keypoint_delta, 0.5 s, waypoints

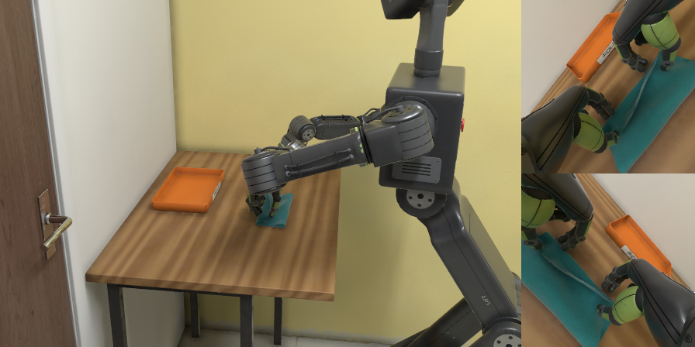R 29 794 1768, 1 100 0, -99 1 -14, 27, tips 15 26 125, 23 68 126, 6 68 125, -10 41 66, -22 39 60. L 16 794 1633, 1 100 -1, 88 -1 -48, 26, tips 15 -26 124, 24 -67 125, 6 -68 125, -10 -40 66, -22 -39 59. Base. Camera 821, 0 38 92, 100 0 0

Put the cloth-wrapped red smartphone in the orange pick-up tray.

R450494507523501502469499494t500483500i500517500m500517500r500500500l500501499 L441490510511500494485500506t500507500i500493500m500493500r500500500l500500499 B500500500
